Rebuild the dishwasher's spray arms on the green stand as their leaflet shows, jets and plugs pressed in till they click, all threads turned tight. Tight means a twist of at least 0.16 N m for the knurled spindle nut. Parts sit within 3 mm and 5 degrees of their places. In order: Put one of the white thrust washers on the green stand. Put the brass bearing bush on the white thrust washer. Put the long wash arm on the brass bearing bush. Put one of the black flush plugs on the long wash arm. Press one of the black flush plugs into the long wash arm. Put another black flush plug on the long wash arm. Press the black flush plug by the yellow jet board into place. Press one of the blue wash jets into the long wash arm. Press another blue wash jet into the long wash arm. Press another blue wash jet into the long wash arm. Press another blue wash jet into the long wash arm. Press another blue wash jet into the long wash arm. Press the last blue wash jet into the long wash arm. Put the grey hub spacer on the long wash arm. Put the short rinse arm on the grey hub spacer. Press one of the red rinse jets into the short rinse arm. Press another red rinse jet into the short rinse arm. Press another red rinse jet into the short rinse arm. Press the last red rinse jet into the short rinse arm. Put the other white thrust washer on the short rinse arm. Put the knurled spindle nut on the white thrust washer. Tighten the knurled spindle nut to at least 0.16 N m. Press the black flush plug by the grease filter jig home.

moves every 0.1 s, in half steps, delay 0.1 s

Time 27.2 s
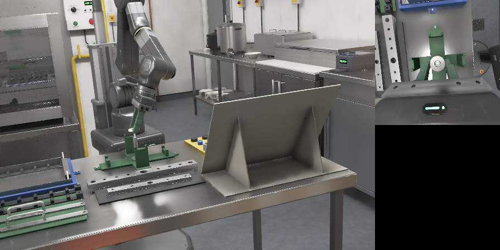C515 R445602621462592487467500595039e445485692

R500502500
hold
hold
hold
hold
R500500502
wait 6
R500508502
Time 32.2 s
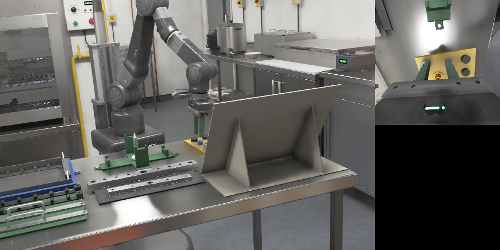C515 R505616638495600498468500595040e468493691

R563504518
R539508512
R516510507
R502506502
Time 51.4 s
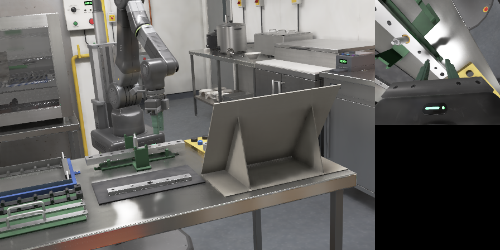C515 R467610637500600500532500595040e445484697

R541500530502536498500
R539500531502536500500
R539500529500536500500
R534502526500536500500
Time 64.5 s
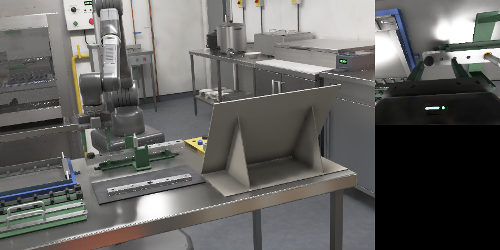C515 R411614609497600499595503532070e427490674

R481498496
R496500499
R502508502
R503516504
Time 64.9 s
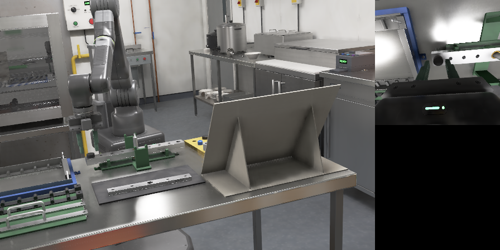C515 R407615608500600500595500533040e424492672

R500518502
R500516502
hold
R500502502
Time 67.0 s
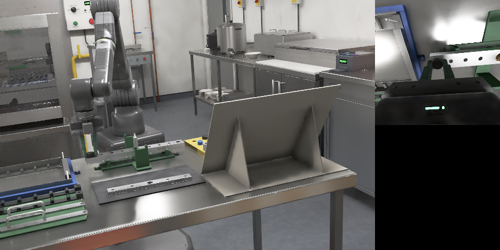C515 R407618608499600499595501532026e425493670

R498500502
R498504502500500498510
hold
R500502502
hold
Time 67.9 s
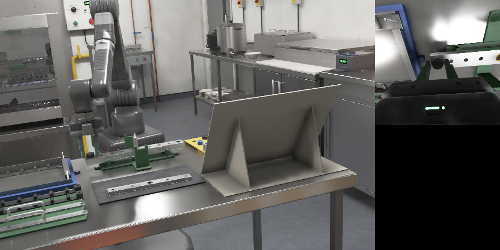C515 R407619608500600499595500532036e424493669

R509444506
R519434512
R535438521
R551452530
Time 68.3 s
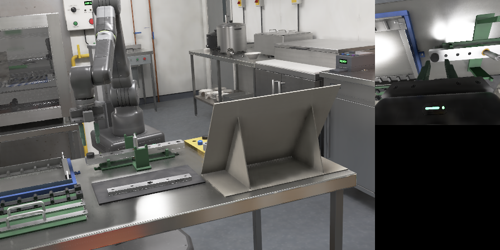C515 R410606609500600499595500532036e425489677

R570468541
R581482549500500500504
R588496551
R590508551
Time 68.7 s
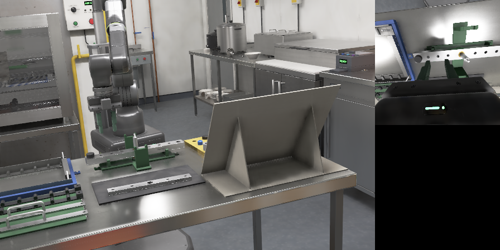C515 R425600618500600499595501532036e430484690

R590514551
R590516549
R590516549
R590516549
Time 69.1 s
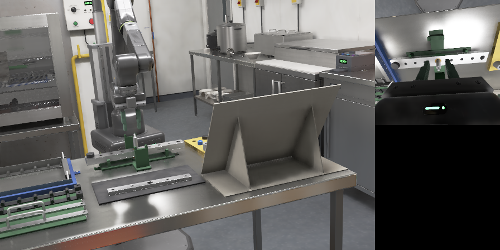C515 R445604629500600499595501532040e435482697

R588516551
R588516551
R590516549
R590516549
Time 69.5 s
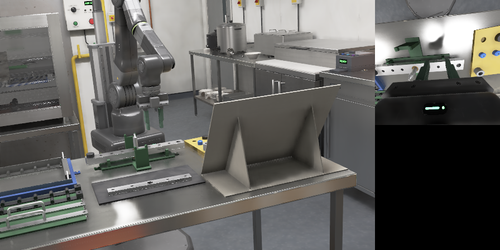C515 R465607640499600499595501532040e441482701

R590518549
R590518549
R589516547
R587516547
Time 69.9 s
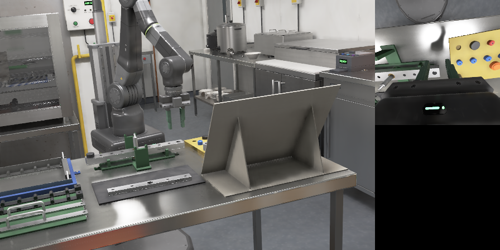C515 R485611651499600499595501532040e449483703

R583518546
R578518543
R571520538
R560520533
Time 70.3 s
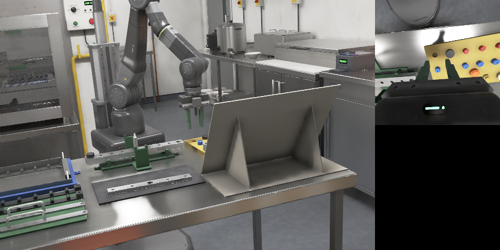C515 R503615661500600499595501532040e459486704

R539518521
R518516509
R505510503
hold
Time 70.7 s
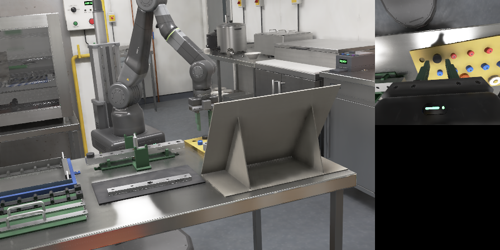C515 R510619665500600499595500532040e466488704

hold
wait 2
R496500499
R495500497
hold
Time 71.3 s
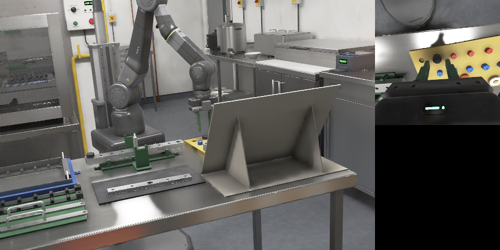C515 R510619665500600499595500532040e466488704

hold
hold
R496516499
R496532499502500502500
R498536498
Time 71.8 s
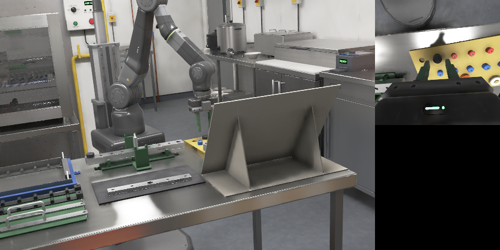C515 R510621665500600499595500532040e467489703

R498532498
R496520501
hold
hold
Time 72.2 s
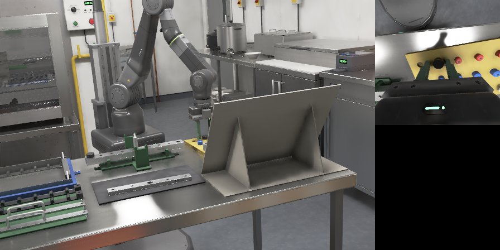C515 R509627664499600500595501532040e473492701

R498498500500500498460
hold
R498498500500500500500
hold
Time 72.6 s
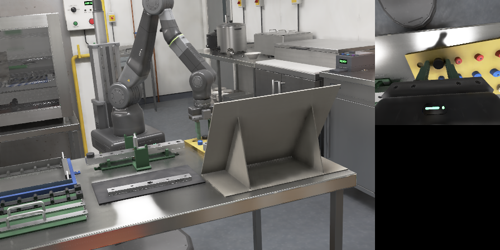C515 R509627664500600500595500532032e472492701

hold
hold
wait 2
R498484500
R498470498
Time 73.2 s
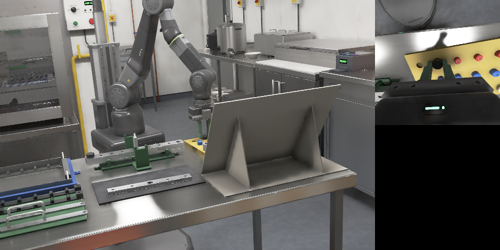C515 R509627664500600500595500532026e472492701

R490464492
R482464481
R466464462
R450464443
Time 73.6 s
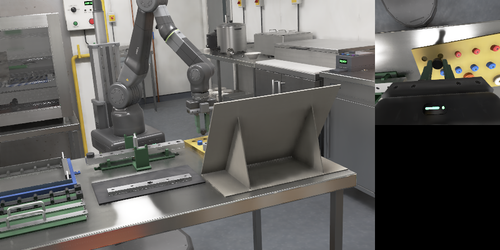C515 R507619661500600500595500533026e466489702

R439466433
R436468427
R437472429
R439476433
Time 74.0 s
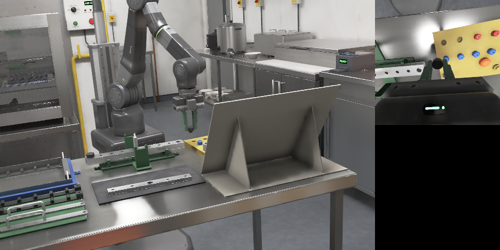C515 R494612646500600501595499532026e457487698

R450484443
R461494457
R478504474
R492510489
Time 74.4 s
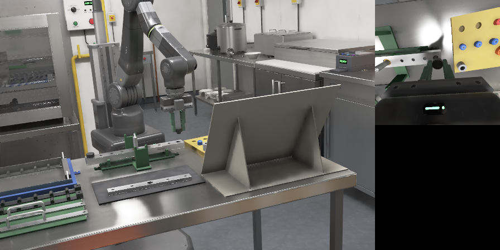C515 R484610634500600501595500532026e453487694

R498508498
hold
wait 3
R501500504
hold
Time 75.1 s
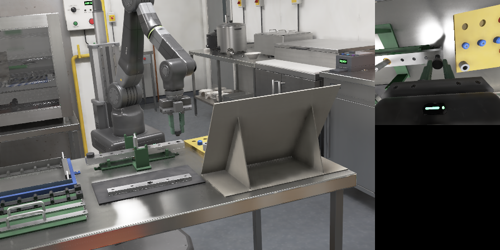C515 R484611634500600500595500532026e454487692

hold
R498498502
hold
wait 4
R496514503
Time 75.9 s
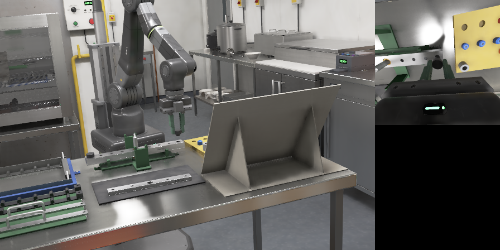C515 R484611634500600500595500532026e454487692

R496528503498500498500
R496528503
R498522502
R498520502
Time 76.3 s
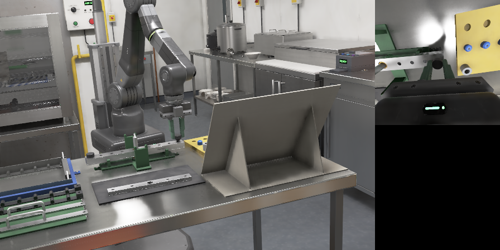C515 R483616634500600499595500532026e455488690

R498516502
R498508500
hold
hold
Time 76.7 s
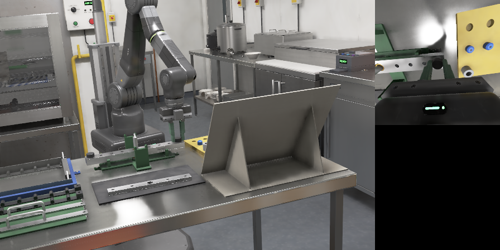C515 R483619634500600499595500532026e457489688

R500500500
R500498500500500500511
hold
R498498502
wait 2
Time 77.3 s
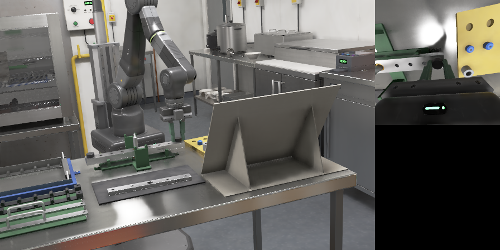C515 R483619634500600499595500532036e457489689

hold
hold
R498488500
R498476500500500500540
R494476501500500500540
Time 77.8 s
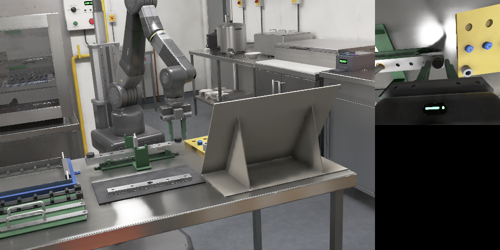C515 R483617634500600499595500532037e456489689

R489484498502500498540
R478494492501500496540
R465498489503500493540
R454500487503500493540
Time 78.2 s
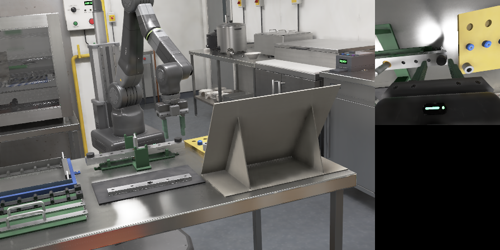C515 R480614633502600500595498533065e453488690

R454502487503500493535
R461502490503500493500
R472500492501500496500
R485500497
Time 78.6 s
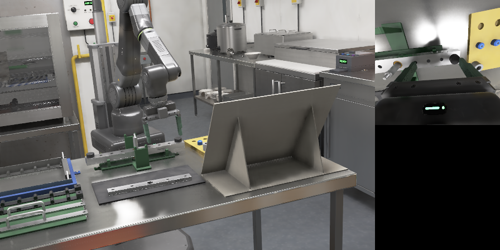C515 R471615630508600503594492532110e448487688

R494500499
R498500500500500500500
hold
R500498502
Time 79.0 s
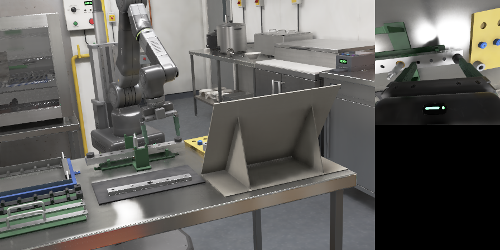C515 R470615630508600503594491532110e447487688

hold
R498500502
R498510502
R500518502
R500522502
R498520502
